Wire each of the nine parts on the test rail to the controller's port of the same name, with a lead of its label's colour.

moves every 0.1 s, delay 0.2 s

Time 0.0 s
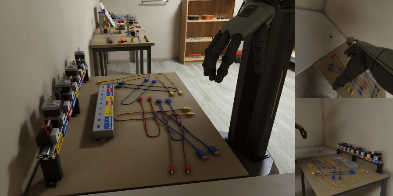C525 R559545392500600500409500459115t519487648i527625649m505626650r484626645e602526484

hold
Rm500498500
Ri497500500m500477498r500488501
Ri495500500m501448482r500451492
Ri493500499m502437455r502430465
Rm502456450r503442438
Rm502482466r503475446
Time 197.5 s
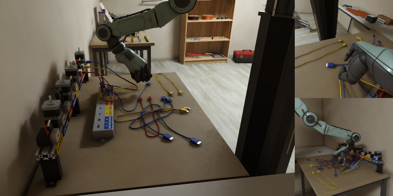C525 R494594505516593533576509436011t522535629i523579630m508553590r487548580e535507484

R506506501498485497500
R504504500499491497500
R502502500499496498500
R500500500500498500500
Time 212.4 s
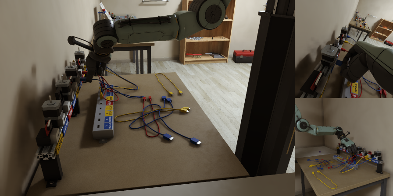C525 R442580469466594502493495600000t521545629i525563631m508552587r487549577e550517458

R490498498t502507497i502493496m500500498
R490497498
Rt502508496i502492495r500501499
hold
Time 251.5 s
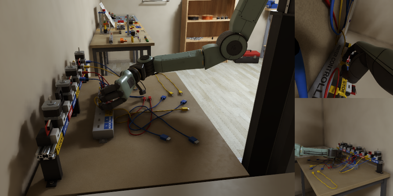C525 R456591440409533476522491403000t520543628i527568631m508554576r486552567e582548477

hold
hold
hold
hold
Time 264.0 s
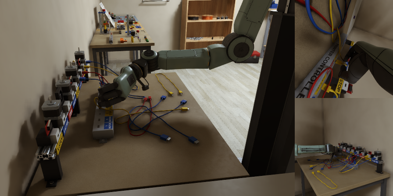C525 R455588439407536488513500401005t523539629i524574630m508553589r487549579e588550476

R500500500t499503500i500495500
Rt499503500i500495500
Rt500504500i501495500
Rt500504500
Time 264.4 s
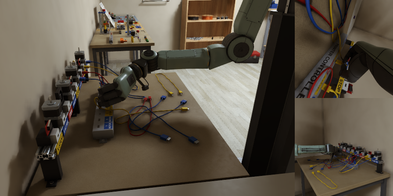C525 R455588439407536488513500401000t522544629i525567631m508553589r487549579e587550476

Rt500505500i500499500
R500502500t500504497i500495497
R501503500t501504497m500500499r500500499
R501504500i501494497m500500498r500500498
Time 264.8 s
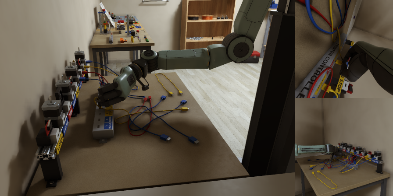C525 R455588439407536488513500401000t522547630i525565632m508553589r487549579e587550476

R502505500
R502506501m500500498r500500498
R502508501
R502508501
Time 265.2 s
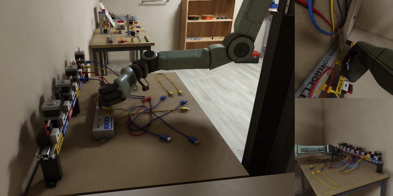C525 R456588439407535488513500401000t521546629i525564631m508553587r487549577e588550476

R502508501t502506497i501494497m500500499
R501510500r500500499
R501511500t502507497i502493496m500500499
Ri502492496
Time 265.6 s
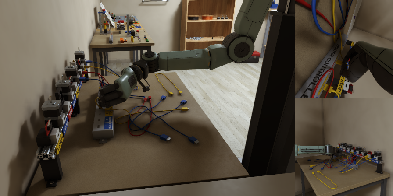C525 R456589440407535488513500401000t521546629i525564631m508553586r487549576e588550476

Rt502508496m500500499
Ri501491495r500500499
hold
Rt502509496i501490495m500500499
R501505500t502505497i501495497m499500500r500500501
R500500500t502497499i500504499m499500503r500500503
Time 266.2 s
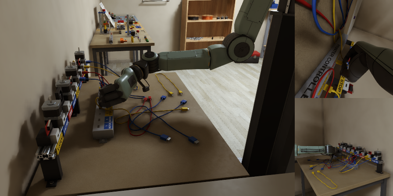C525 R456589440407535488513500401000t521546629i525564631m508553585r487549575e588550476

R499498500t501492500i499510499m500500503r500500505
R500497500t501491501i499511500m500500503
R503496500t500494501m500500502
R506496500t500498500m500500502
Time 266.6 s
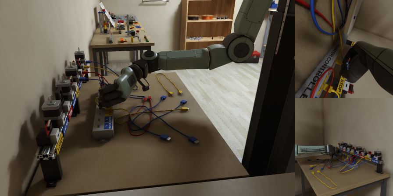C525 R456589440407536488513500401000t522544628i525568630m508553587r487549578e588550476

R511494501
R516490502
R520484503i500499500
R521481503
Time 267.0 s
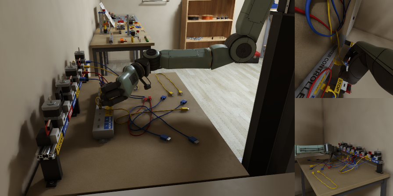C525 R459587440407536488513500401007t522538629i524575631m508553589r487549580e591551476

R516484502
R509491501
R503496500
R501499500
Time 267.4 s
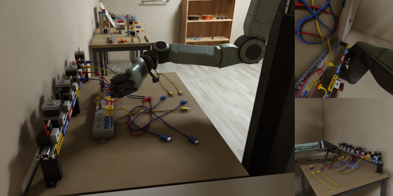C525 R467579441407536488513500401007t522538629i524575631m508553589r487549580e600552476

hold
hold
hold
hold
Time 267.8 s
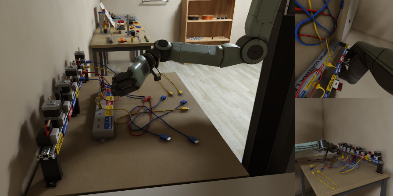C525 R468578441407536488513500401007t522538629i524574631m508553589r487549580e601552476

R500498500
R500491500e500495500
R500483500e500486500
R500477500e500480500
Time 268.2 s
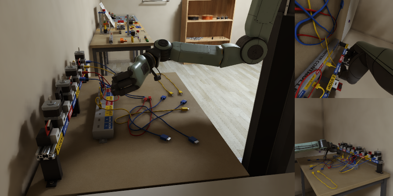C525 R468578441407536488513500401007t522538629i524574631m508553589r487549580e601552476

R500474500e500479500
R500477500e500480500
R500480500e500480500
R500482500e500480500
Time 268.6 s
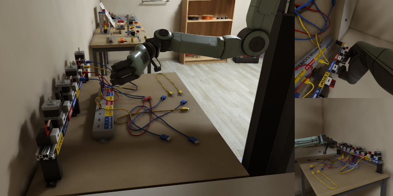C525 R468567441407536488513500401007t522538629i524574631m508553589r487549580e601545476

R500483500e501480500
R500486500e501480500
Re501488500
hold
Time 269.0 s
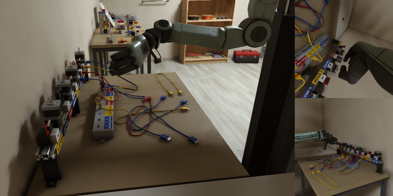C525 R468559441407536488513500401007t522538629i524574631m508553589r487549580e601536476

hold
hold
hold
hold
B500500497
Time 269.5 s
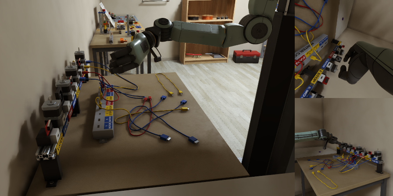C525 R468558441407536488513500401007t522538629i524574631m508553589r487549580e601533476

B500500491
B500500484
B500500478
R500500501 B500500472
B500500466
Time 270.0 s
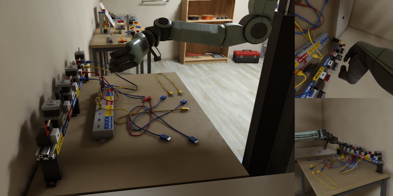C525 R467558445407536490510500401007t522538629i524574631m508553589r487549580e601533476

B500500461
B500500456
R500499501500501500500 B500500452
B500500447
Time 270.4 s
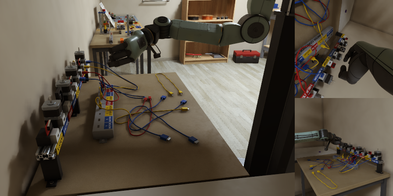C525 R464558462407536500500500400007t522538629i524574631m508553589r487549580e600533479

B500500444
B500500440
B500500437
B500500435
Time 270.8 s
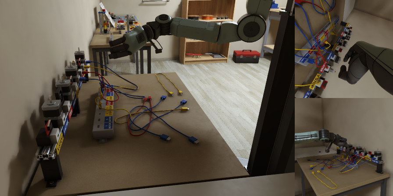C525 R463558489408536515484500401007t522538629i524574631m508553589r487549580e600533484

R500500501 B500500434
B500500433
B500500432
B500500432
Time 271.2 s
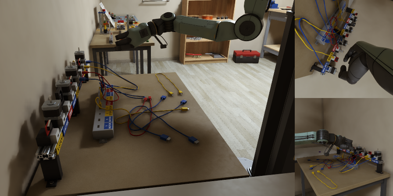C525 R467558522413536533464500407007t522538629i524574631m508553589r487549580e601533490

B500500432
B500500434
B500500436
B500500439
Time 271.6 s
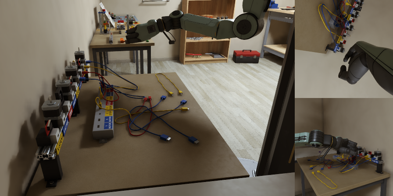C525 R479558555422536551446500416007t522538629i524574631m508553589r487549580e603533496

R500500499 B500500441
B500500444
B500500449
B500500454
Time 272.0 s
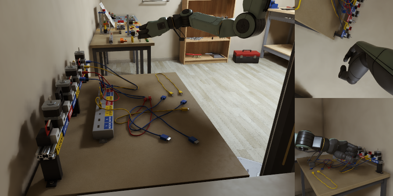C525 R496558582433536565431500428007t522538629i524574631m508553589r487549580e606533500

B500500458
B500500463
B500500469
R499500499 B500500475
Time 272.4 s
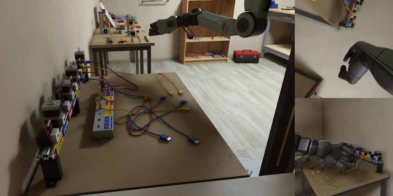C525 R512558601443536574421500439007t522538629i524574631m508553589r487549580e609533504

B500500480
B500500486
B500500493
hold
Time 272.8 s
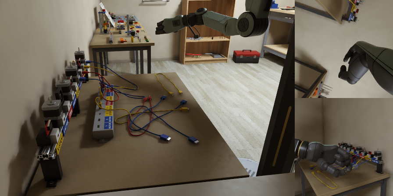C525 R522558610449536578416500446007t522538629i524574631m508553589r487549580e611533505

hold
hold
R498502493502497498500t500497500i499504500
R497505485503494496500
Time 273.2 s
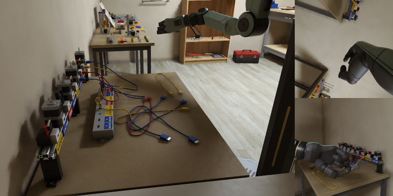C525 R523558611450536579415500447007t522538629i524574631m508553589r487549580e611533505

R495508475505490494500t500497500
R492511466508485491500
R490513457510480489500
R490515452510477488500
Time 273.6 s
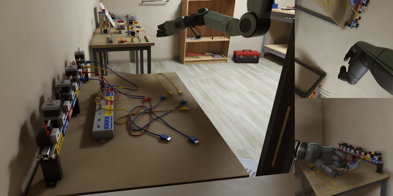C525 R521561603444534575423510437012t522535629i523578631m508553589r487549580e612533503

R489516453511475487500
R489515455511475487500
R488514455509475486500
R487514454508475485500
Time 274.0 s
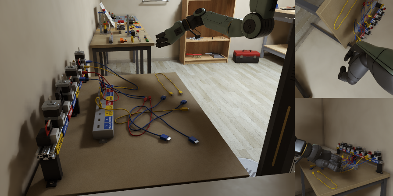C525 R516568581427535558452535419012t522535629i523578631m508553589r487549580e614533499

R485514453508476483500
R484514451507477481500
R483512452505481480500
R483511453504485480500
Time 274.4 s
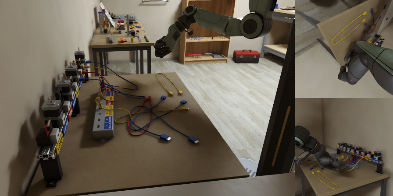C525 R510575559419547535494553415012t522535629i523578631m508553589r487549580e613533499

R484511454504489480500
R485511456504493479500
R486511457504495479500
R485511457504498478500
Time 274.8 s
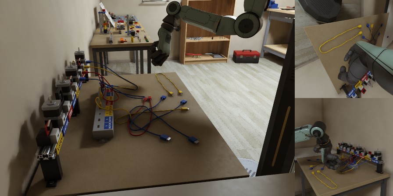C525 R504581538431568524528556422012t522535629i523578631m508553589r487549580e606533502

R485511456504500477500
R487510455505500477500
R490509456505500478500
R492507457505500478500
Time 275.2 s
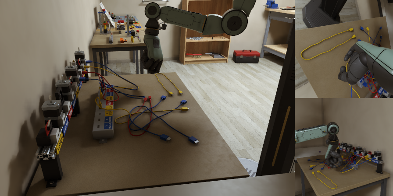C525 R499587519457585529547549427012t522535629i523578631m508553589r487549580e591530503

R496505460505499480500
R500503464504497482500
R502503465503496483500
R505504467502495485500
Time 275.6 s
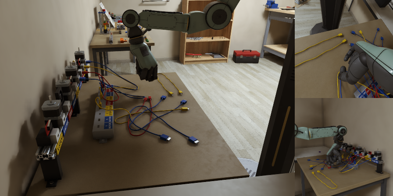C525 R498590501485591538562538432012t522535629i523578631m508553589r487549580e571523498

R508505469501493487500
R510505470500492487500
R511506470499491488500
R516508470497490489500
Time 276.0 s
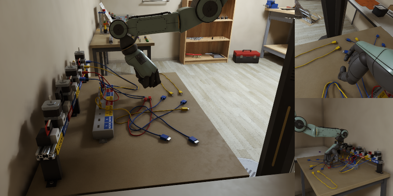C525 R501592487502591541576525440012t522535629i523578631m508553589r487549580e557515490

R520510469496489489500
R520510472495489490500
R518509476495490492500
R515507484496493494500
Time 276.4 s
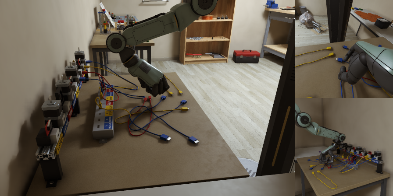C525 R509596473512591539588509453012t522535629i523578631m508553589r487549580e549508481

R509504492497496497500
R503502497
R501501499
R500500499500500500500
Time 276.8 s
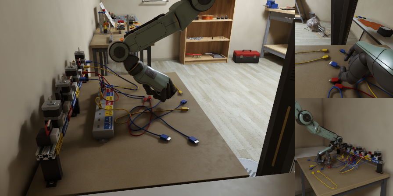C525 R515598467515592536592500461012t522535629i523578631m508553589r487549580e546504476

hold
hold
hold
R503502508500501500500
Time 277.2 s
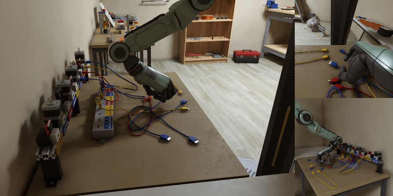C525 R515599466515592536592500461012t522535629i523578631m508553589r487549580e546503475

R506504516500502499500
R507504519499503499500
R506504517499503500500
R505509511500502500500
